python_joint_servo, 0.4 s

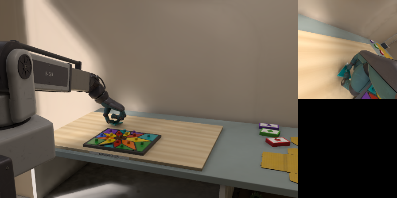R joints -21 76 179 -37 -61 76, 741 164 21, 0 0 -100, 76 -65 0, 0, tips 18 35 104, 19 58 104, 7 33 79, -8 30 71, -17 31 63. Torso joints 685. Base. Camera -396 -684 489, 83 49 -24, 51 -86 0
arm.servo_j([-0.360, 1.319, 0.179, -0.648, -1.071, 1.319])
arm.gripper.move(0.000)
arm.move_thumb(0.018, 0.035, 0.104)
arm.move_index(0.019, 0.058, 0.104)
arm.move_middle(0.007, 0.033, 0.079)
arm.move_ring(-0.008, 0.030, 0.071)
arm.move_little(-0.017, 0.031, 0.063)
torso.move(0.685)
base.move(0.000, 0.000, 0.000)

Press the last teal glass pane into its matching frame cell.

arm.servo_j([-0.360, 1.328, 0.177, -0.645, -1.078, 1.313])
arm.move_thumb(0.018, 0.037, 0.102)
arm.move_index(0.019, 0.055, 0.102)
arm.move_middle(0.007, 0.033, 0.076)
arm.move_ring(-0.008, 0.030, 0.068)
arm.move_little(-0.016, 0.031, 0.062)
